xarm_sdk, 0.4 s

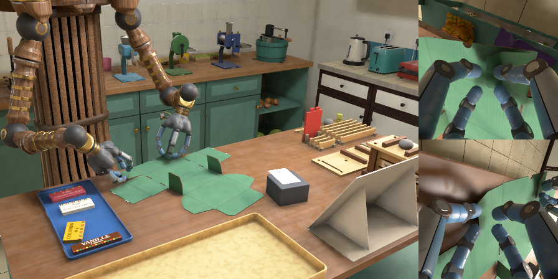R 536 -177 35, 0 68 -73, 71 52 48, 30, tips 0 -28 178, 21 0 176, 0 21 176, -28 -4 178. L 541 67 34, 1 -44 -90, -71 63 -31, 33, tips 0 25 177, 27 0 179, 0 -28 178, -26 1 178. Base. Camera 1764 -1062 807, -61 69 -39, 75 67 2
right.set_servo_cartesian([535.6, -176.6, 35.3, 146.6, -29.0, 144.0])
right.set_gripper_position(131)
right.move_thumb(0.0, -28.2, 178.0)
right.move_index(21.4, 0.0, 176.1)
right.move_middle(0.0, 21.4, 176.1)
right.move_ring(-28.0, -3.6, 178.0)
left.set_servo_cartesian([541.3, 67.2, 34.0, -160.7, -18.2, -137.6])
left.set_gripper_position(146)
left.move_thumb(0.0, 25.4, 177.4)
left.move_index(27.5, 0.0, 178.9)
left.move_middle(0.1, -27.6, 178.4)
left.move_ring(-25.7, 1.3, 177.9)
base.move(0.0, 0.0, 0.0)

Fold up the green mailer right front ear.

right.set_servo_cartesian([535.6, -165.1, 54.3, 135.8, -34.8, 150.1])
right.set_gripper_position(90)
right.move_thumb(0.0, -22.2, 175.7)
right.move_index(17.2, 0.0, 173.7)
right.move_middle(0.0, 17.2, 173.7)
right.move_ring(-17.6, 0.0, 173.9)
left.set_servo_cartesian([540.6, 64.4, 22.9, -160.1, -18.8, -137.7])
left.set_gripper_position(233)
left.move_thumb(0.0, 45.5, 184.9)
left.move_index(27.6, 0.0, 178.4)
left.move_middle(0.0, -27.9, 178.5)
left.move_ring(-39.2, 4.8, 183.3)
base.move(0.1, -0.2, 0.0)
